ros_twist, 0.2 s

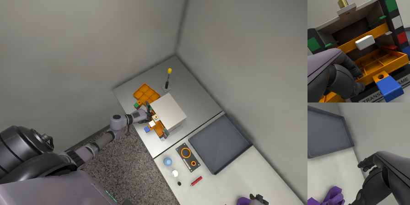R 299 -425 260, -4 -39 -92, 100 6 -7, 96, tips 15 -12 123, 26 105 124, 5 106 125, -16 106 122, -40 102 103. L 359 206 83, 31 -34 -89, -86 30 -41, 1, tips 15 -40 123, 21 -56 126, 5 -55 125, -12 -43 56, -28 -41 51. Base. Head 39 69. Camera 203 35 994, 28 23 -93, 63 -78 0

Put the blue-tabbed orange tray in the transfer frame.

right_twist: {linear: {x: 0.000, y: 0.000, z: 0.000}, angular: {x: 0.00, y: 0.00, z: 0.00}}
right_gripper: {position: 0.096}
right_thumb: {thumb_x: 0.000, thumb_y: 0.000, thumb_z: 0.000}
right_index: {index_x: 0.000, index_y: 0.000, index_z: 0.000}
right_middle: {middle_x: 0.000, middle_y: 0.000, middle_z: 0.000}
right_ring: {ring_x: 0.000, ring_y: 0.000, ring_z: 0.000}
right_little: {little_x: 0.000, little_y: 0.000, little_z: 0.000}
left_twist: {linear: {x: 0.000, y: 0.000, z: 0.000}, angular: {x: 0.00, y: 0.00, z: 0.00}}
left_gripper: {position: 0.005}
left_thumb: {thumb_x: 0.000, thumb_y: 0.018, thumb_z: 0.008}
left_index: {index_x: 0.001, index_y: -0.021, index_z: 0.001}
left_middle: {middle_x: 0.000, middle_y: -0.020, middle_z: 0.002}
left_ring: {ring_x: 0.000, ring_y: 0.000, ring_z: 0.000}
left_little: {little_x: 0.000, little_y: 0.000, little_z: 0.000}
cmd_vel: {linear: {x: 0.000, y: 0.000}, angular: {z: 0.00}}
head: {pan: 0.00, tilt: 0.00}
